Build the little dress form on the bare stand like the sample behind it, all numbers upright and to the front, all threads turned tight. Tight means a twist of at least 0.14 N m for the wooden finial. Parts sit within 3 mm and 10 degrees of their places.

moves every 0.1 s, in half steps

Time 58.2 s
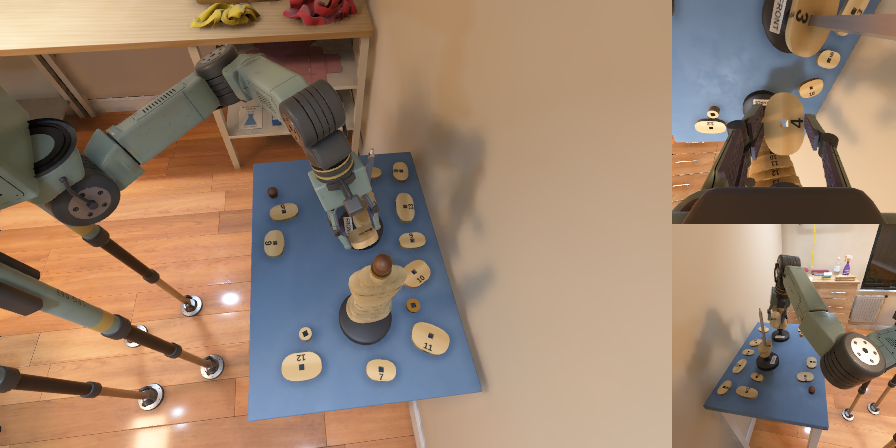C559 R513632326531593480588480542052e444610406

R500458502467426525500e502482493
R500458502469426524500e500476494
R500458502470426526500e500478494
R499458502472426528500e500478494
R499458502472426528500
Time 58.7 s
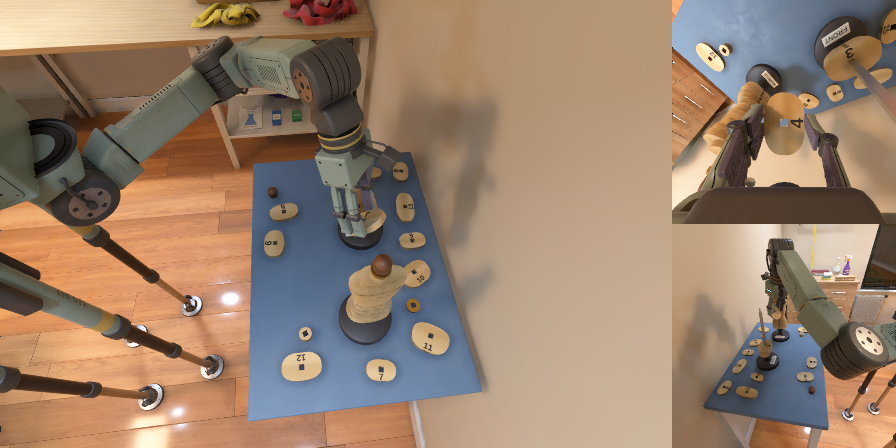C559 R513621327524593473542516590052e444605404

R501456504473426530500
R501456506475426531500
R502454508476426533500
R500456508477428533500
R501456512476426535500
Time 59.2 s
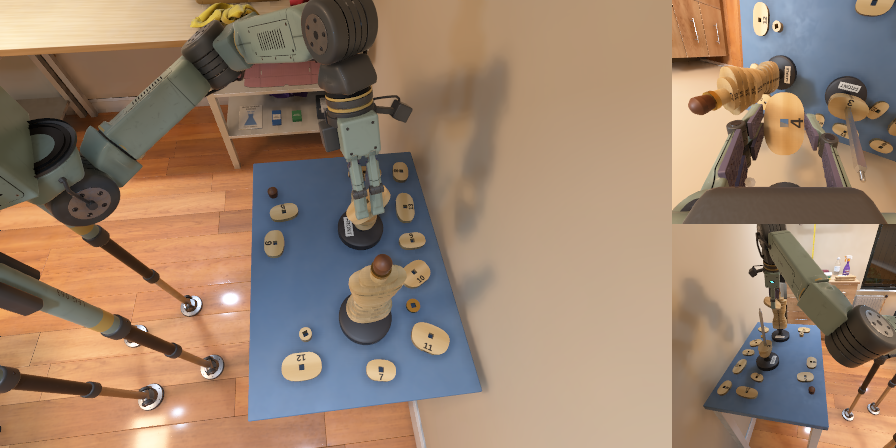C559 R513609329517592465471538588052e443597402

R503458518478426537500
R506460525481428538500
R507462533481428540500e493478496
R509470543481428540500
R511480549483430539500
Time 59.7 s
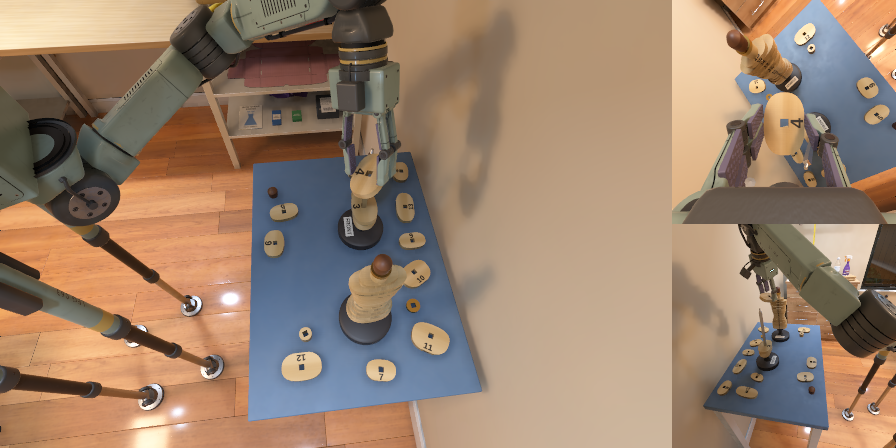C559 R514600336510590458418531548052e441590401

R511486557486432541500
R511492559487436538500
R512498555490448534500
R511502549492460527500
R509504543496474517500
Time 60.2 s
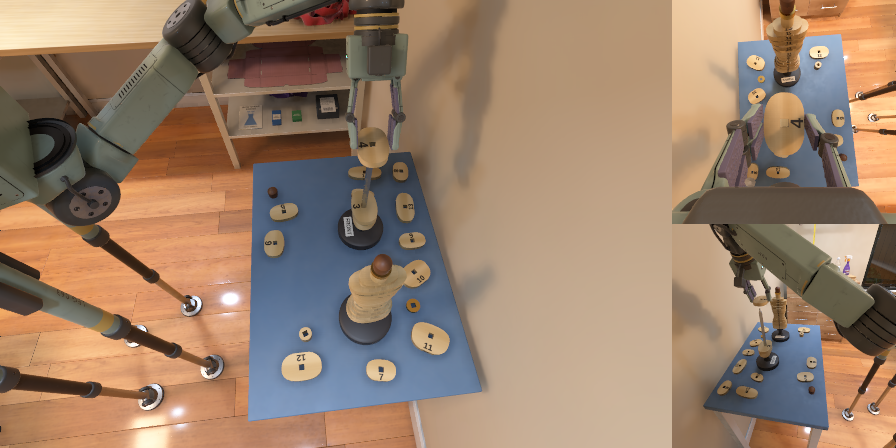C559 R518598351504588452400502494052e438587402

R507502533
R503502520500498502500
R501502506500500500500
hold
R500500500
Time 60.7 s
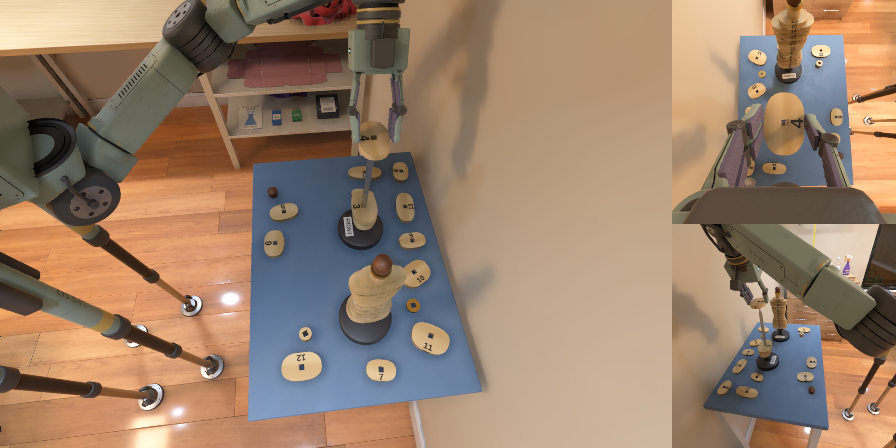C559 R518599355504588452400500492052e438587402

hold
hold
R500510498
R500520498500498500500
R500524500
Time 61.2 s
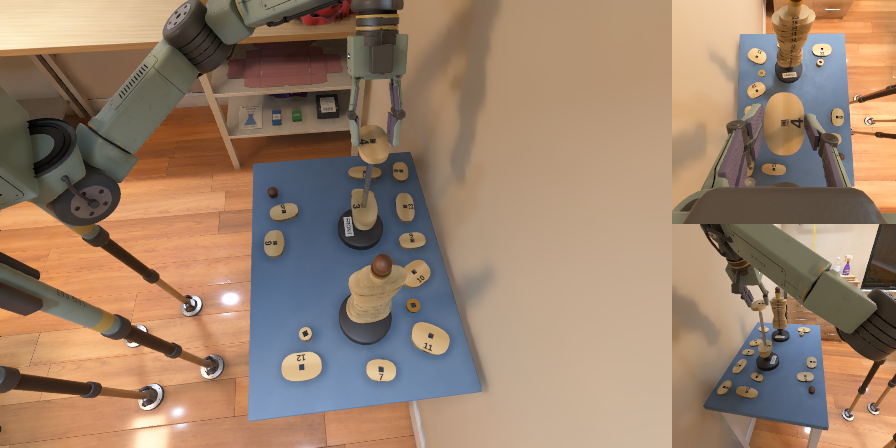C559 R518602355504588452400500491052e438588404

R500520500
R500518500
R500518500
R500518500
R500520500
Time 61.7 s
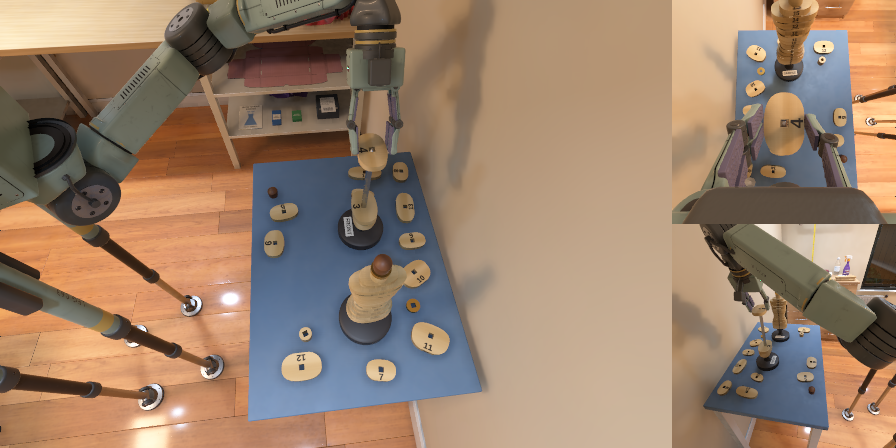C559 R518606355504588452400500491052e437591406

R500522500
R500528500
R500540500
R500554502498500500500
R500566502
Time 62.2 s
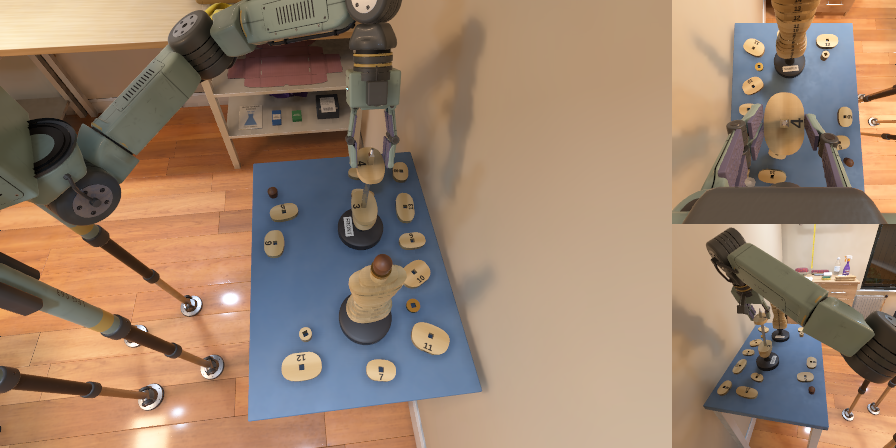C559 R518615355504587452400500491052e436596409

R500578500e497546519
R500584500e495550520
R500588500
R500586500
R498578500
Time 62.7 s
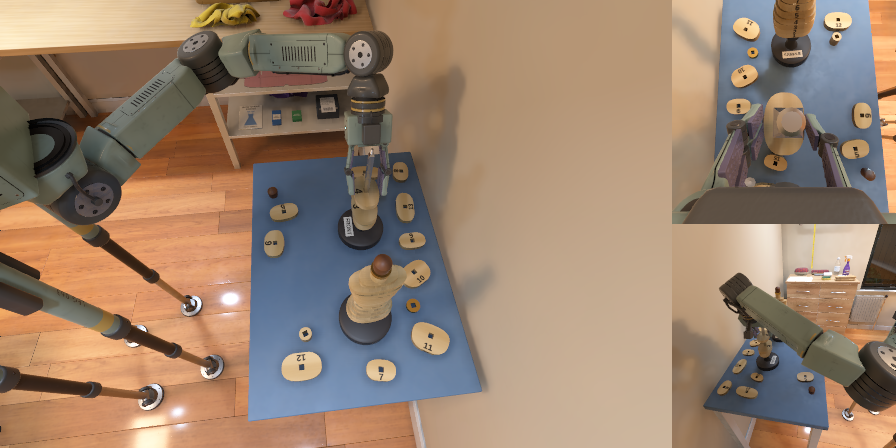C559 R518639355504587451400500491052e434608414

R498562500
R500546500
R500534500
R500522500
R500510500
